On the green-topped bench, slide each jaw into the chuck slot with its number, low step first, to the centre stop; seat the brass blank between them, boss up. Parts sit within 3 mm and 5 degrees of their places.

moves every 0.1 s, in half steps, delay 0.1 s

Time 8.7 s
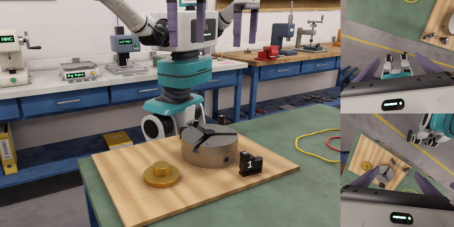C519 R513519466500600500563500578128e444472486 L573527524500600500437500422128e604467592

hold
B505500500
B518500500
B531500500
B536500500
B530500500
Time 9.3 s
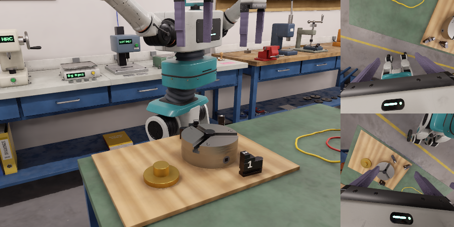C519 R522519459500600500563500578128e452472479 L582527516500600500437500422128e613467585

B515500500
hold
hold
hold
hold
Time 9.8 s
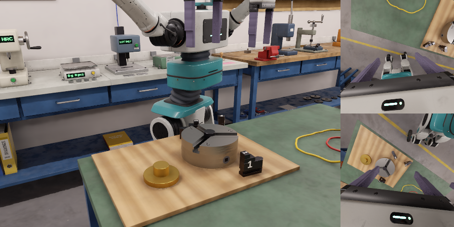C519 R525519457500600500563500578128e455472477 L584526515500600500437500422128e616467582

hold
hold
R504512504500502500492
R510528507500504500469
R517550513500516500500
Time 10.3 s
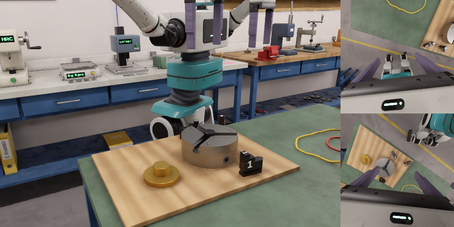C519 R526522458500600500564500577128e455473476 L584527514500600500437500422128e616467582

R523568519500532500460
R529582522500554500460
R533590522500570498460
R533592522500576498460
R531592524500576498460
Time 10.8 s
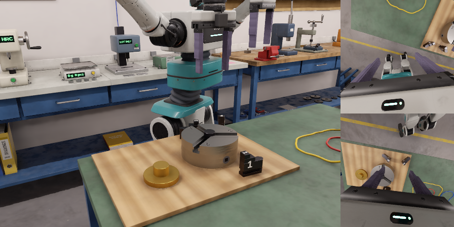C519 R534545463499600500594501533088e460471475 L584527514500600500437500422128e616467582

R531594524500576498460
R531594522500572498464
R527588519500554498500e562480491
R523578517500534498500e553500481
R517558511500516498500e529522472
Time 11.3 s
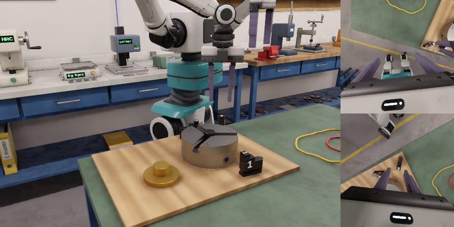C519 R541570469499600500597501477042e476466471 L584527514500600500437500422128e616467582

R508538506
R502518500
R500504500500500498500
hold
hold
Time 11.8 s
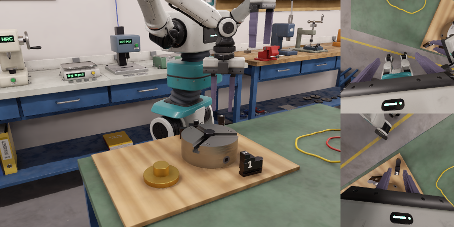C519 R542575470500600500597500475042e478469469 L584527514500600500437500422128e616467582

R502510498
R502522500
R500538500
R500546500
R500540500
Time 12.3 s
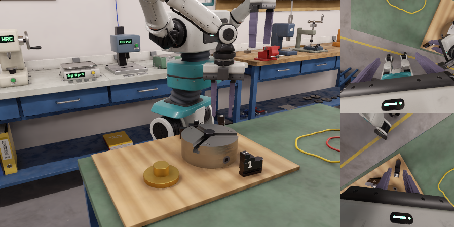C519 R543582470500600500597500476042e482470467 L584527514500600500437500422128e616467582

R500526500500500500460
R500512500500500500460
R500504498500500500460
R500502500500500500471
hold
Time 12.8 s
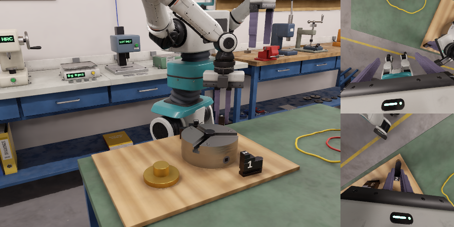C519 R543586470500600500597500476019e484471465 L584527514500600500437500422128e616467582

hold
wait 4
R500488500
R498468498
R495438486500502498500
R487418473500504500500
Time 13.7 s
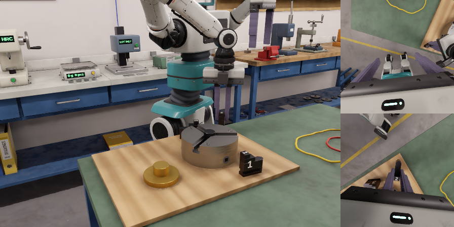C519 R542579469500600500597500475020e479470467 L584527514500600500437500422128e616467582

R473420451500508500500
R464434432500510500500
R457450416500512500500
R453464408498514502500
R451478404498516502500
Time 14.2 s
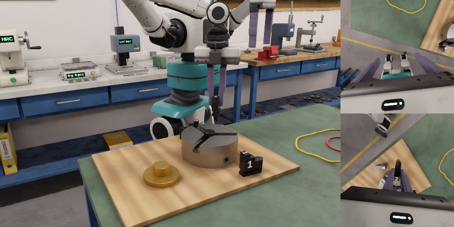C519 R532563450501600501594500465020e463474471 L584527514500600500437500422128e616467582

R451486402498516502500
R451494400498516500500e492516494
R451498400498516500500
R449502403498514502500
R449506403498514502500
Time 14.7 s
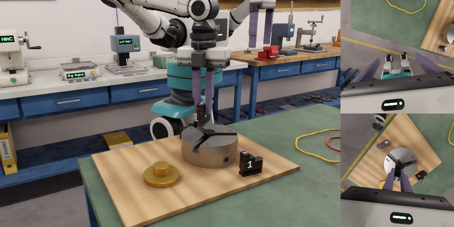C519 R518562423501600501588500452020e460480468 L584527514500600500437500422128e616467582

R451514402498514500500
R455522406498510500500
R466538426498508502500
R477550449
R491542476
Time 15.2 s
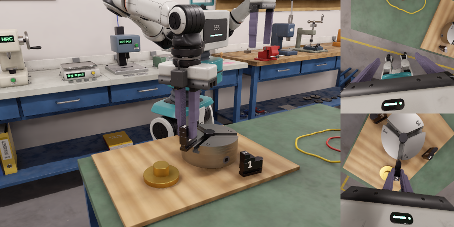C519 R508571402500600501583501444020e467487462 L584527514500600500437500422128e616467582

R502528496
R504512504
hold
hold
hold
R506496506
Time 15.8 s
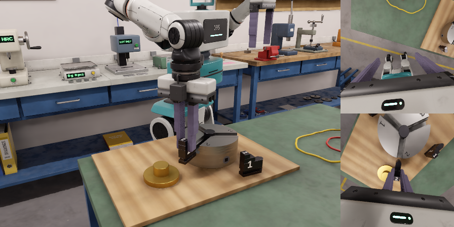C519 R508575401500600500583500444020e467488461 L584527514500600500437500422128e616467582

R513496513498500498500
R511496511
R504498508
R502500504502500500500
hold
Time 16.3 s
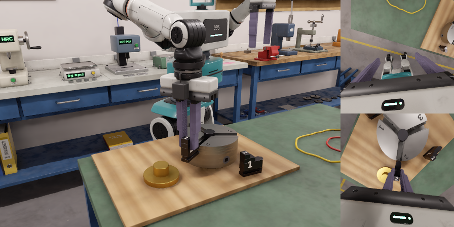C519 R510575404500600499583499444020e466488462 L584527514500600500437500422128e616467582

R502500502
hold
R502498504
R502496506
hold
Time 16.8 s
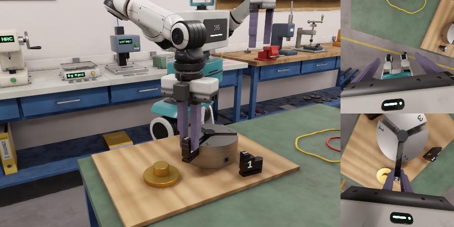C519 R510576404500600500583500444020e466488462 L584527514500600500437500422128e616467582

hold
hold
R509496512
R517496523
R524496533
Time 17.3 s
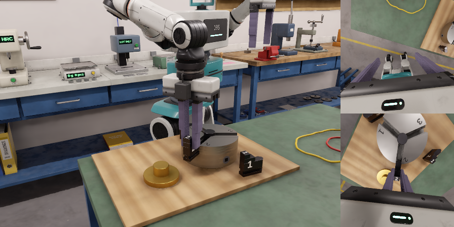C519 R513576408500600500583500444020e465487462 L584527514500600500437500422128e616467582

R526496539
R526496537
R522496531
R515498521
R509500512500500500522
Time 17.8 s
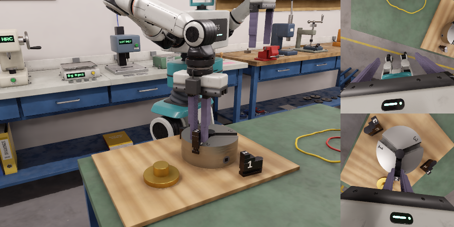C519 R518576416500600500583500444020e465484464 L584527514500600500437500422128e616467582

hold
hold
hold
hold
hold
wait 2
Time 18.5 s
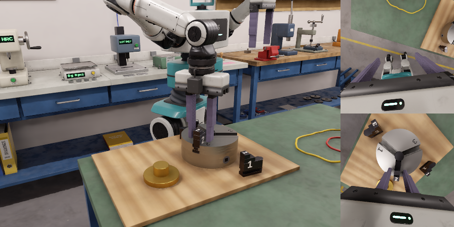C519 R518576416500600500583500444042e465484464 L584527514500600500437500422128e616467582

hold
R500486500
R500472502
R499462510500504500500
R497460524500510500500
R497474548502528500500
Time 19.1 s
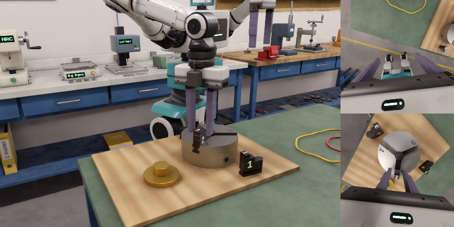C519 R518569418500600499582500442042e463481466 L584527514500600500437500422128e616467582

R496492568502550500500e476472529
R496506580500566500500e480464533
R496514584500576500500e488460535
R494520584502580500500e496458534
R494520582502576500500e502456534
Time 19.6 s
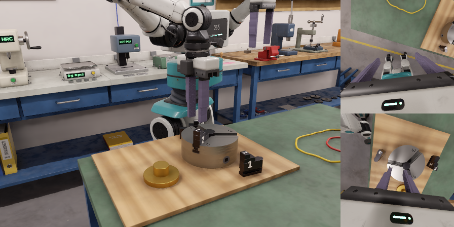C519 R517569438500600499538499408042e458471476 L584527514500600500437500422128e616467582

R496518578502560500500
R496518572502542500500
R497516552502522500500
R499512528
R501508512
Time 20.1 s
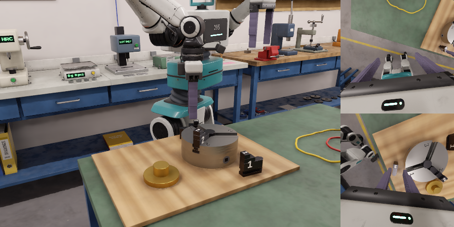C519 R516574456500600499498499400042e459464481 L584527514500600500437500422128e616467582

hold
hold
hold
R500510498
R500524498500498500500
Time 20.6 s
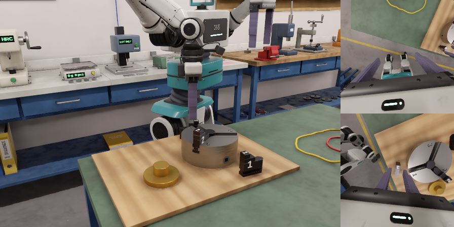C519 R516575457500600500498500400042e459465480 L584527514500600500437500422128e616467582

R498540500
R498548500
R500538500
R502524500500500500460
R500512500
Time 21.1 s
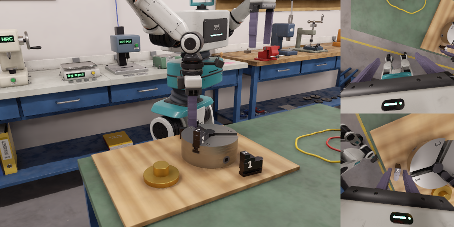C519 R516586457500600500499500400042e463468475 L584527514500600500437500422128e616467582

R500506500
hold
hold
hold
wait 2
R500486500
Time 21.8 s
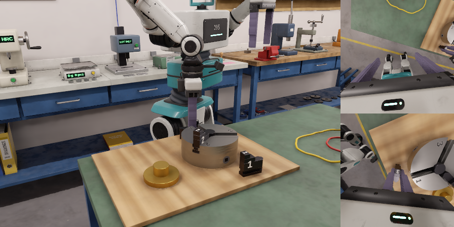C519 R516586457500600500499500400020e463469474 L584527514500600500437500422128e616467582

R500470500
R502442498
R508420496e482472539
R527418483500502500500e501478522
R548432467e524488497
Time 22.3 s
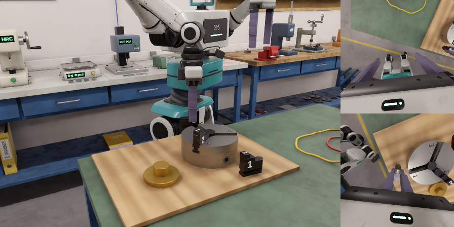C519 R517573456500600500498500400020e460464481 L584527514500600500437500422128e616467582

R568460454500502500500
R581484446498504498500
R585496443e572518452
R583496444498502498500e570526452
R583498444498502498500e570532456
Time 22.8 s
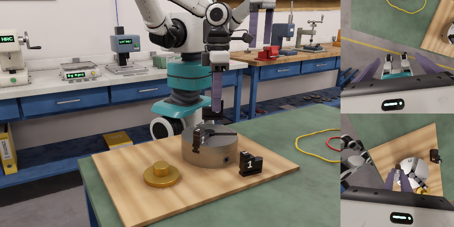C519 R540565441499600500496500400020e478467470 L584527514500600500437500422128e616467582

R585498443498504498500e572536462
R581504444e570542464
R571512448e567538472
R540530460
R513542473498502498500
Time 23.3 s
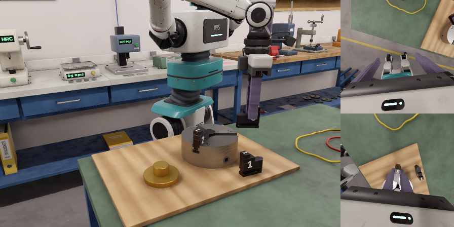C519 R558568428500600500494500400020e497477461 L584527514500600500437500422128e616467582

R495536486
R490522497
R492508500
hold
R500498500
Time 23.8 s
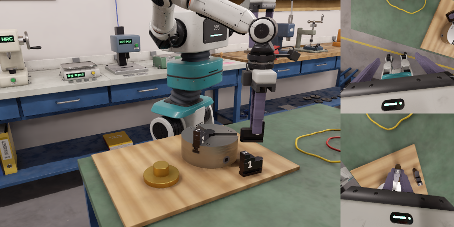C519 R558576426500600500493500400020e497479460 L584527514500600500437500422128e616467582

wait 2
R492496500
R486496503500498502500
R488498503
R492498500
R496500500
